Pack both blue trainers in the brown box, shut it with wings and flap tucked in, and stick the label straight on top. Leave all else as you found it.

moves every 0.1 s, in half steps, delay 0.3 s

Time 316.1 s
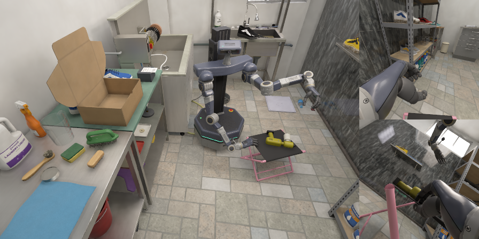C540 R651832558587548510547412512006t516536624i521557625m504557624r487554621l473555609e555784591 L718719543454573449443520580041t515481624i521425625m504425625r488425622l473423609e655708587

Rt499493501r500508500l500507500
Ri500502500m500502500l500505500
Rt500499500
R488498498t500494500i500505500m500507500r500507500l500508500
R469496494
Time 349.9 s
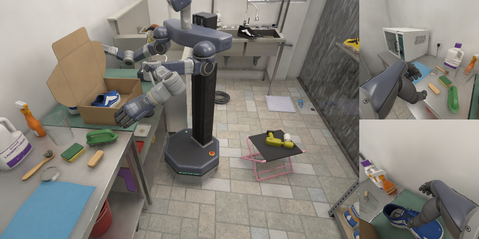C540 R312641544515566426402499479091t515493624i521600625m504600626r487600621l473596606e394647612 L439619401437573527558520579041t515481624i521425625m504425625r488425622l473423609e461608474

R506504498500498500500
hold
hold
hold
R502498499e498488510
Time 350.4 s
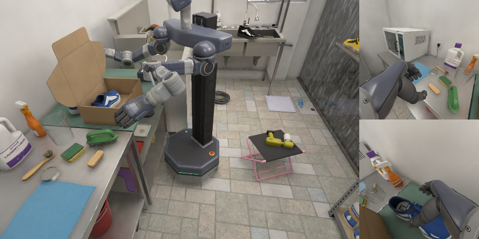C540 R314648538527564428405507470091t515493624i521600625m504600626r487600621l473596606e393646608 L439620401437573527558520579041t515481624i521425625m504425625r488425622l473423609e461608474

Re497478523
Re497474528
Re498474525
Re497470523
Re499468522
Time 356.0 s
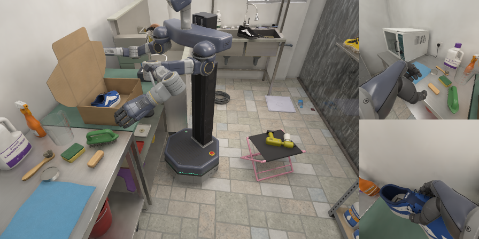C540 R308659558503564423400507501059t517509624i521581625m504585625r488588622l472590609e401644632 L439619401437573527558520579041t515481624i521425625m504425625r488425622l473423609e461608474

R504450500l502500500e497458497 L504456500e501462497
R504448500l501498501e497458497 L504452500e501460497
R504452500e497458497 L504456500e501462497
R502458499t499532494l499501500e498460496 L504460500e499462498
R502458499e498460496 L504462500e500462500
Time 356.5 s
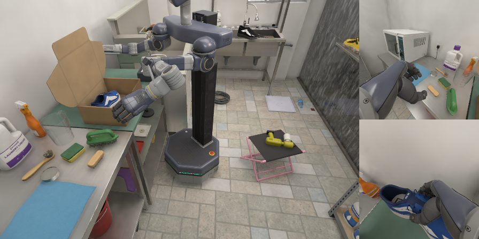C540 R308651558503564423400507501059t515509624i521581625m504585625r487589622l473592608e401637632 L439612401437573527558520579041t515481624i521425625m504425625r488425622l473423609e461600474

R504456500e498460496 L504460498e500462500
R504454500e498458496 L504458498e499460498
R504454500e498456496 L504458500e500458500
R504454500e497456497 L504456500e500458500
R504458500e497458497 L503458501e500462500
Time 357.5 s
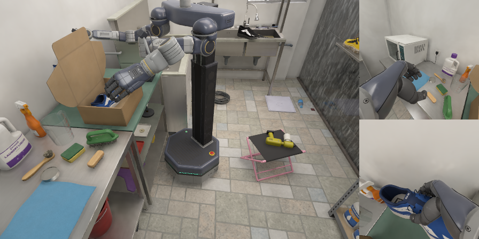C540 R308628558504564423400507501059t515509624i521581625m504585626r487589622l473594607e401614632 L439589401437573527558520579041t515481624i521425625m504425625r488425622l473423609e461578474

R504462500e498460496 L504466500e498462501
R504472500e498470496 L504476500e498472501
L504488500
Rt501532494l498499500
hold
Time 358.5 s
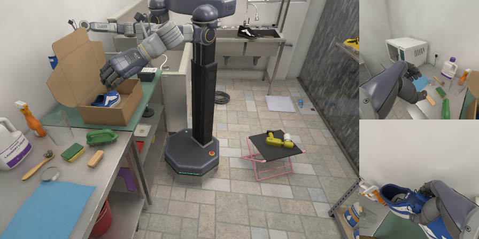C540 R308617558504564423400507501059t516509624i521581625m504585626r487588622l472593608e401602632 L439577401437573527558520579041t515481624i521425625m504425625r488425622l473423609e461565474

B498519475
B498527464
Rl500501500 B498534454
B498541445
B498547438
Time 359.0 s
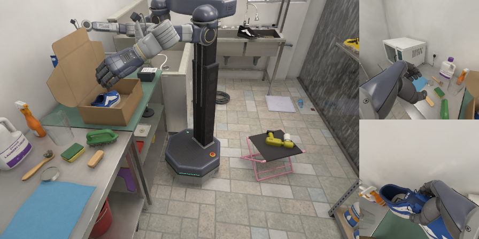C540 R310617563501564423400507505059t516509624i521581625m504585626r487588622l472593608e407602634 L435577401439573530561520577041t515481624i521425625m504425625r488425622l473423609e460565473

B498551432
B498554427
B498556424
B499558422
B499557423
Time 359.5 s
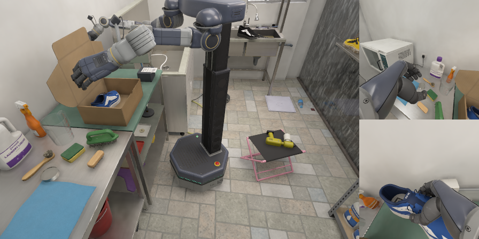C540 R329617587484564425404507527059t516509624i521581625m504585626r487588622l472593608e438602635 L416577402446573542576520562041t515481624i521425625m504425625r488425622l473423609e455565467

Rt498533494 B498555426
B498552430
B498548435
B498543442
B498537450
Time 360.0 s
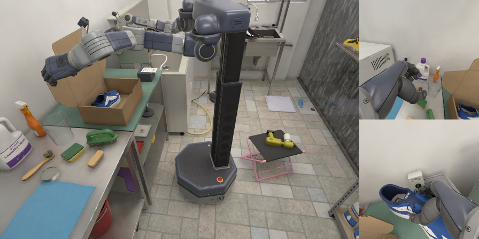C540 R361616612463564433416507553059t516509624i521581625m504585626r487588622l472593608e479602627 L391577410461573556591520538041t515481624i521425625m504425625r488425622l473423609e447565461

B498530460
B498522471
B499513482
B500505492
hold
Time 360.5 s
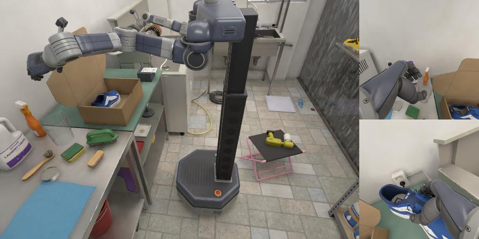C540 R387616624450564442429507570059t515509624i521581625m504585626r487589622l472594608e506602614 L374577420473573563596520518041t515481624i521425625m504425625r488425622l473423609e441565459

hold
hold
hold
hold
hold
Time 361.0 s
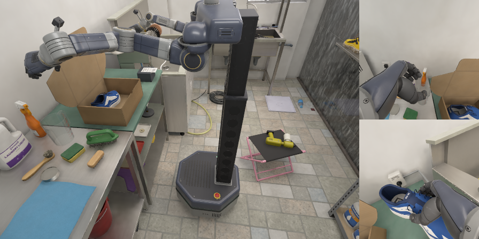C540 R392617626448564444431507572059t515509624i521581625m504585626r487589622l472594608e510602612 L372577423476573564597520515041t515481624i521425625m504425625r488425622l473423609e439565459

hold
hold
R504500479500494500500
R506502454500486500500
R509506424500478500500
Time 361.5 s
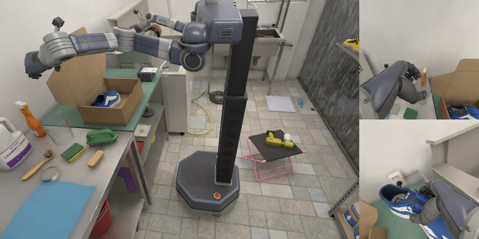C540 R392617626448564444431507572059t515509624i521581625m504585626r487589622l472594608e510602612 L372577422475573564597520515041t515481624i521425625m504425625r488425622l473423609e439565459

R509508405500472500500e499518492
R507510395500470500500e497516493
R508512392500470500500e492518491
R507510390500470500500e489518489
R506510391500472500500e485514489
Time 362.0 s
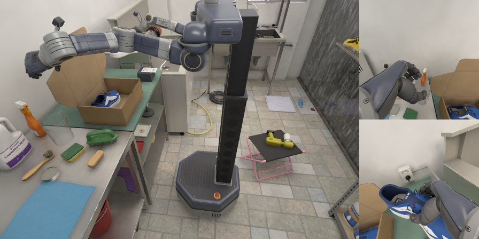C540 R393619611457564437421507561059t515509624i521581625m504585626r487589622l472594608e511605611 L372577423476573564597520515041t515481624i521425625m504425625r488425622l473423609e439565459

R506510391500476500500e482514488
R505510389498476501500e479514487
R505510389498478501500e476510489
R503510390500480500500
R504510392500482500500
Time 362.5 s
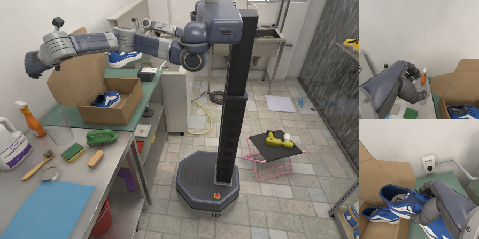C540 R395622581475564428408507538059t515509624i521581625m504585626r487589622l472594608e509610608 L372577423476573564597520515041t515481624i521425625m504425625r488425622l473423609e439565459

R504510392500484500500e467508484
R503512390500484500500i500484498l499501500e462504483
R503514390500484500500e459504481
R506514391500486500500e457504477
R506514391498488501500l499502499e457504475
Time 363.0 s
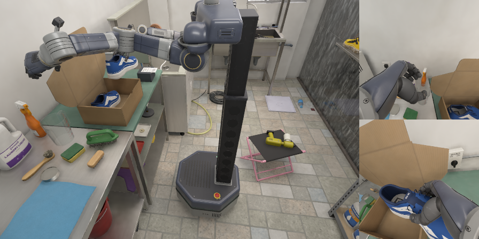C540 R396626551489564424402507520059t515509624i521581625m504585626r487589622l472594608e502613604 L372577423476573564597520515041t515481624i521425625m504425625r488425622l473423609e439565459

R505516395500490500500e455504471
R506516402500490500500t500532495l499503499e456504469
R506512421500492500500r500496500l501491503e465504474
R505510446500494500500t501532495l501500500e474504481
R504502474e486502488
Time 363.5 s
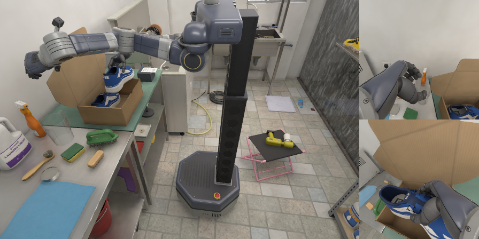C540 R397631522499564423401507507059t514509624i521581625m504585626r487589622l471596606e491614598 L372577422475573564597520515041t515481624i521425625m504425625r488425622l473423609e439565459

R504498494t502533494r500495500l500495502e496500495
Rl500501499e497498499
Rl499500500
R502500499i499483498l500499500
R497514499
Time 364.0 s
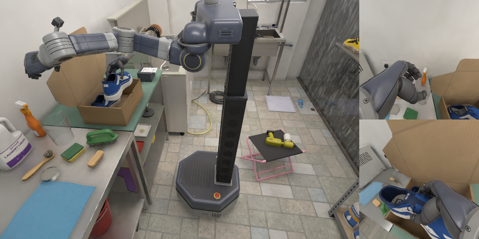C540 R398633509503564423400507503059t514509624i521581625m504585626r487590622l472596607e486615594 L372577422476573564597520515041t515481624i521425625m504425625r488425622l473423609e439565459

R496530500500498500500
R497550499
R500564500e509528485
R501572502e513528484
R501572502e512528482
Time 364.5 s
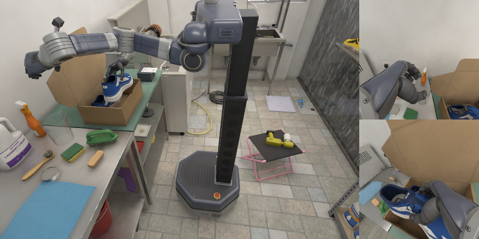C540 R397637509503564423400508502059t517509624i521581626m504585626r487588622l472593608e486617593 L372577422475573564597520515041t515481624i521425625m504425625r488425622l473423609e439565459

R504572500e511528480
R503566501e509526481
R503558501t498533494l499500500e507522482
R502548499e504518483
R504536498e503514486
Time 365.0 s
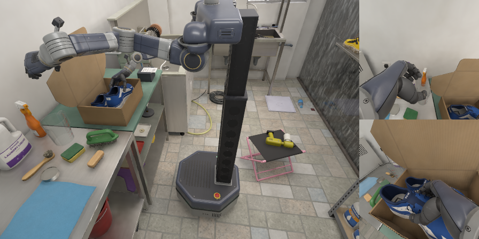C540 R397657509504564423400507502059t517509624i521581626m504585626r487588622l472593608e489625588 L372577422475573564597520515041t515481624i521425625m504425625r488425622l473423609e439565459

R504526500t498525497i500487499m501491499r501497500e502510488
R503514501t499509500i500496500m500497500r500499500e499504494
Rt500499500i500501500m500501500r500501500l500501500e497500497
Rt500498500i500502500m500502500r500502500l499502499
R501502502500500500500t500498500i500504500m500504500r500504500l499504498
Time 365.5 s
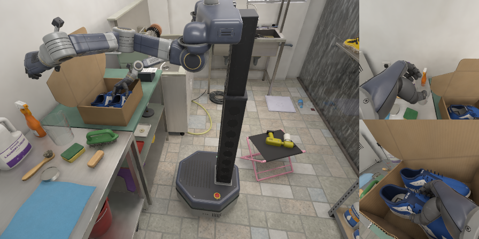C540 R397670508504564423400507502059t516509624i521581626m504585626r487588622l472593608e491630584 L372577422476573564597520515041t515481624i521425625m504425625r488425622l473423609e439565459

Rt500497500i500505500m500504500r500505500l499504498
R502498499t500493500i500510500m500508500r500508500l500506497
Rt499494500m500505500r500505500l500503499
Rr500504500l501499501
Rt499501500l500497502
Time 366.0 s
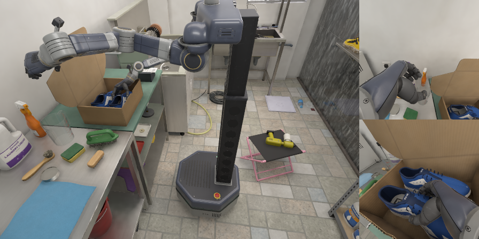C540 R397670509503564423400507502068t516504624i521585626m504588626r487592622l472596606e491630584 L372577422476573564597520515041t515481624i521425625m504425625r488425622l473423609e439565459

Rr500502499l500496502
Rl500498501
hold
Rl500499500
hold
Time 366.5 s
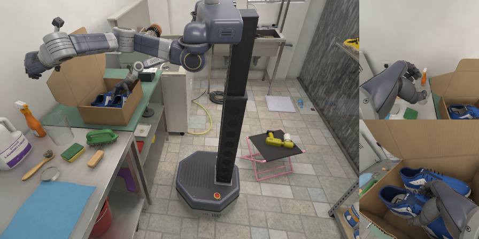C540 R397670509503564423400507502079t515499624i521593626m504593626r487597622l472596607e491630584 L372577422475573564597520515041t515481624i521425625m504425625r488425622l473423609e439565459

hold
hold
R501498502
Rr500501500
R503498501
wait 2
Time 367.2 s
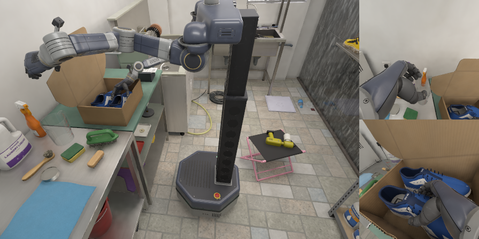C540 R397670509503564423400507502078t515500624i521593626m504593626r487597621l472594607e491630584 L372577422475573564597520515041t515481624i521425625m504425625r488425622l473423609e439565459

Rr500500501
Re506516484
Re514532468
Re515536459
Rr500497499e514532457
Rr500496499e512530456
Re510526457
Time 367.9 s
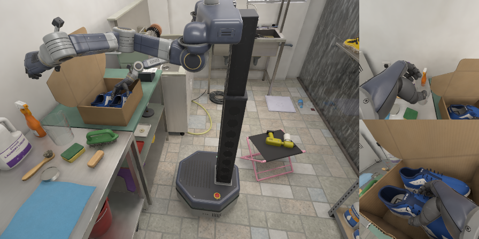C540 R397670509503564423400507502078t515500624i521593626m504593626r487597622l472594607e493634581 L372577422476573564597520515041t515481624i521425625m504425625r488425622l473423609e439565459

Rr500499500e506522458
Re504518459
Re504516459
Re502514460
R502498499e501512462
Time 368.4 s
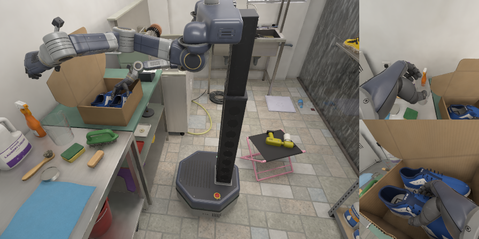C540 R397670509503564423400507502078t515500624i521593626m504593626r488594621l472594607e497642569 L372577422475573564597520515041t515481624i521425625m504425625r488425622l473423609e439565459

Re500510463
Re498506470
hold
hold
hold
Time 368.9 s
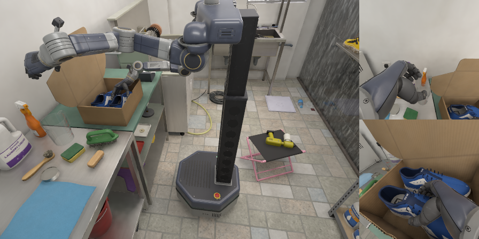C540 R397670509503564423400507502078t515500624i521593626m504593626r488594621l472594607e499646558 L372577422475573564597520515041t515481624i521425625m504425625r488425622l473423609e439565459

R501478508 L504500505t500496500i500504500m500504500r500504500l500504500
R501454513 L504500509501502497500
R502432519 L502500510t500499500i500501500m500501500r500504500
R501418523t500504500i500498500m500496500r500495500l500489502 L502500510501502497500t500494499i500502500m500501500
R501408532t500512500i500490500m500489500r500488500l500481502 L503502512503502497500t500499500m500501500
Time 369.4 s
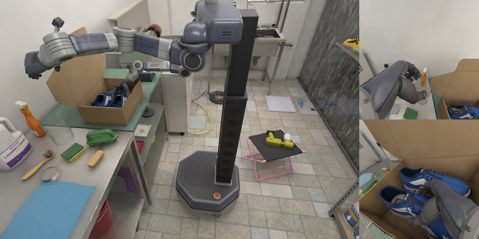C540 R397669509503564423400507502078t515500624i521593626m504593626r488594621l472594607e499646557 L372577422475573564597520515039t515480624i521426625m504426625r488425622l473424609e439565459

R503406542501502502500t500512500m500489500r500488500l500483502 L503500512503502497500t500495499i500503500
R501410558501506502500t500511500i500491500m500488500r500488500l500493500 L502500510501502497500t500490498i500506499m500504499
R501416569501506502500t500510500i500490500m500487500r500488500l500495500 L501500513501502497500t500501500i500499500m500501500
R499420579503506501500t500510500i500489500m500489500r500493500 L503502516502502495500
R497426584503508503500t500509500i500493500r500495500 L502502519502504495500i500497501m500498501
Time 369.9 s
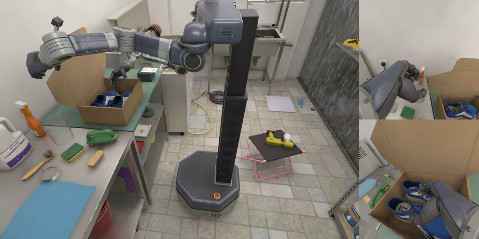C540 R397647517502564424400507503061t515509625i521585626m504584626r488584621l472578609e494643561 L372578425479572566598516513031t515475624i521430625m504429625r488429622l473427609e440565460

R496432587503510503500t500503500i500494499m500497499r500497500 L500502520502504495500
R494434587503510503500i500497500 L502504519504504494500
R490436589503510501500t500503499i500495499m500498499 L502504519504504494500t500501501
R487440591501510502500t500502500i500499500m500501500 L502504519501504493500
R483442592502510504500m500501500e478452546 L502504519501504493500
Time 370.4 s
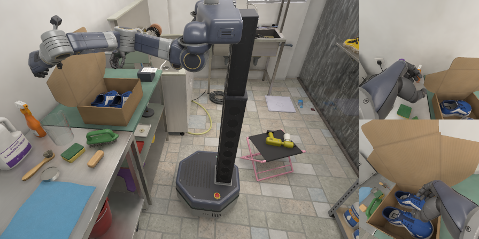C540 R395626539494566425401504511035t515522625i521573626m504571626r488572622l472573609e488637569 L372579430484572568599512511031t515476624i521430625m504430625r488429622l473427609e440565461

R478444592503510503500m500501500 L502502519502504495500
R471446591503510503500 L503502516503502497500
R463448586503510503500 L503502512503502497500
R452450581503510503500 L501502508503502497500
R441456575503510501500 L501500506501502497500
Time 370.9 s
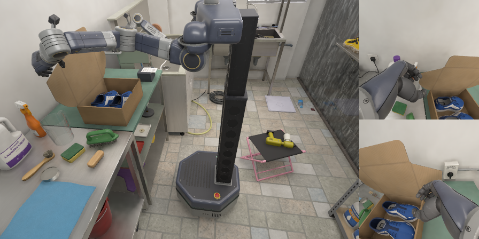C540 R390610564486568428402502521032t515523624i521570625m504571625r488571622l472573609e482624581 L372580435491571570600505507032t515477625i521430625m504430625r488429622l473427609e440566462

R433466561503508501500 L501502508501502497500
R427476549503506501500 L503502507501502497500
R439492524 L503502507501502497500
R457510497503504501500 L503500507501502497500
R477514488 L502500504
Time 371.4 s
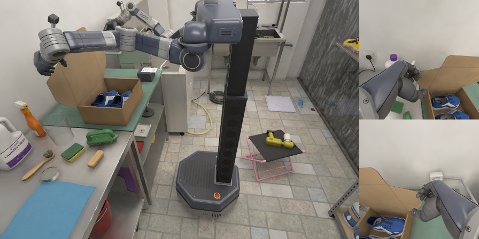C540 R375598586480569430404500528032t515523625i521570625m504571625r488571622l472573609e472603588 L372581439495570571600502505032t515477625i521430625m504430625r488429622l473427609e441566463

L502498499502500499500
L504498498
R503500497500500500500
hold
hold
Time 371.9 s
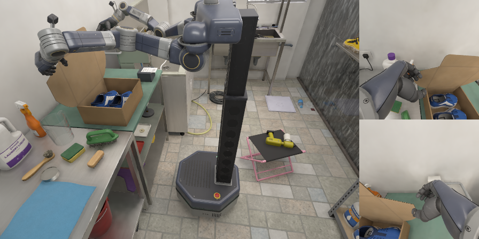C540 R364598589478569431405500530032t515523625i521570625m504571625r488571622l472573609e466593586 L371581440497569572600500504032t515477625i521430625m504430625r488429622l473427609e441566464

hold
hold
hold
R505496496 L506498498
hold
hold
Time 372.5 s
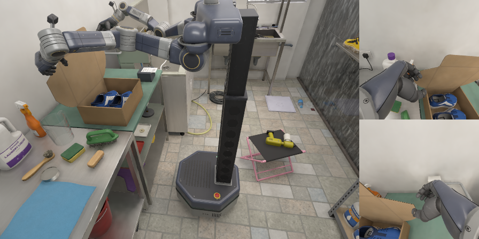C540 R364599588478569431405500530032t515523625i521570625m504571625r488571622l472573609e466593586 L371581440497569572600500504032t515477625i521430625m504430625r488429622l473427609e441566464

hold
L501500497
Le495526493
Le490552487
Le490562482
Re495496498 Le490558476
L504498498e492558471
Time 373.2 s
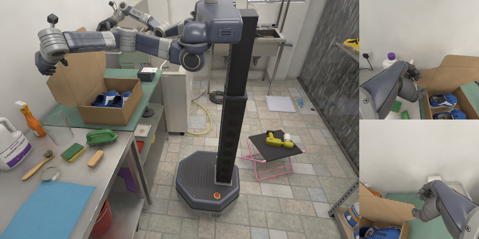C540 R364598588478569431405500530032t515523625i521570625m504571625r488571622l472573609e466593586 L372581440497569572600500504032t515477625i521430625m504430625r488429622l473427609e440568463

Le494550470
R506500498 Le498534479
hold
hold
hold
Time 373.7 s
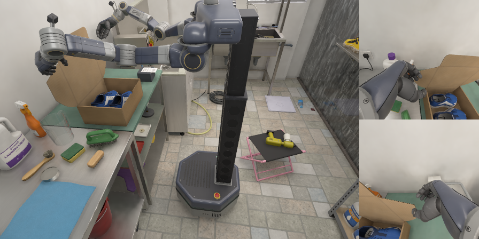C540 R364598588478569431405500530032t515523625i521570625m504571625r488571622l472573609e466593586 L372581440497570572600500504032t515477625i521430625m504430625r488429622l473427609e438583457

hold
hold
Le499524483
Le498542466
Le501546461
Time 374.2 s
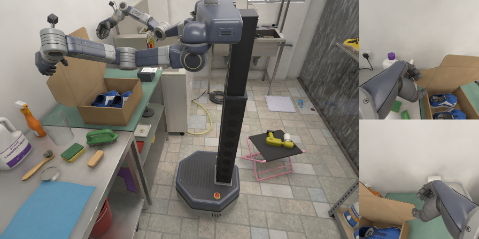C540 R364598588478569431405500530032t515523625i521570625m504571625r488571622l472573609e466593586 L372581440497569572600500504032t515477625i521430625m504430625r488429622l473427609e438585456

Le501544452
Le505544450
Le507540449
Le508534447
Le510530446
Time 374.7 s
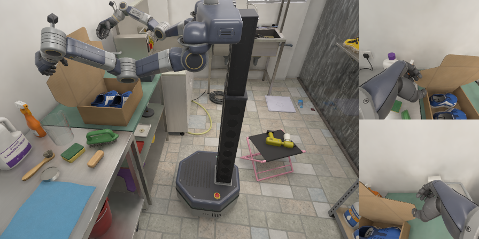C540 R364598588478569431405500530032t515523625i521570625m504571625r488571622l472573609e466593586 L372581440497570572600500504032t515477625i521430625m504430625r488429622l473427609e438594448

Le511526443
Le512522442
Le514518442
Le515512444
hold
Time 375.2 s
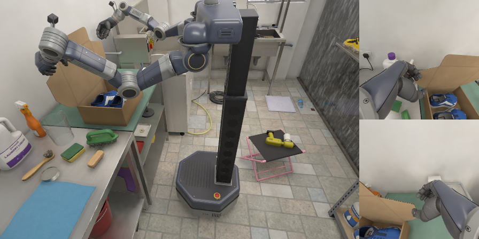C540 R364598588478569431405500530032t515523625i521570625m504571625r488571622l472573609e466593586 L372581440497570572600500504032t515477625i521430625m504430625r488429622l473427609e441604433

Le504502485
hold
hold
L500500500
R501504493 L489508500
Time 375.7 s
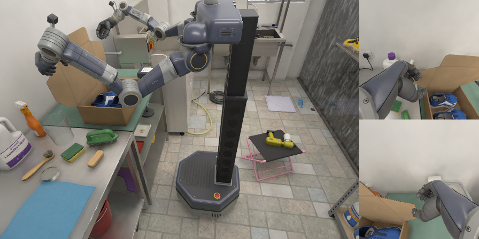C540 R364598588478569431405500530032t515523625i521570625m504571625r488571622l472573609e466593586 L372581440497569572600500504032t515477625i521430625m504430625r488429622l473427609e444607422

R501510487 L472518501
R500512485 L452532499
R498512486 L435540500
R497514484 L425546502
R498518481t500505500i500496500m500496500r500496500l500496500 L424548504
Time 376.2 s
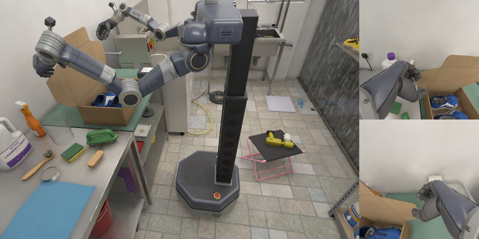C540 R363600586478569431405500530032t515523625i521570625m504571625r488571622l472573609e466595585 L367584440497569572600500504032t515477625i521430625m504430625r488429622l473427609e444607422

R498518479i500495500r500495500l500495500 L432552514
R498516479t500505500i500495500m500496500r500495500l500495500 L443556524
R499514483t500505500i500495500m500496500r500495500l500495500 L467554534
R499510487t500504500i500496500m500496500r500496500l500495500 L491544541t500495500i500505500m500505500r500504500l500504500
R500508489m500496500r500497500 L503534538t500494500r500505500
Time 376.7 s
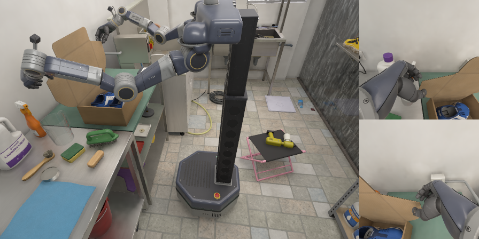C540 R362605582478570432405500530024t515527625i521566625m504567625r488567622l472569609e466599583 L347598442498569572600499503032t515477625i521430625m504429625r488429622l473427609e441600423

R502508490t500503499i500498499m500499500 L504524529t500494500i500506500m500506500r500505500l500505500
R503506492t500508498i500495499m500499500 L502512514t500494500i500505500m500506500r500505500l500505500
Rt500502499i500499500 Lt500493498i500504499m500502499r500504500l500505500
Rt500504499i500498500m500499500 Lt500497500i500502500m500503500
Rt499499501m500497500r500497500l500497500 Lt500494498i500504499m500502499r500507500l500507500
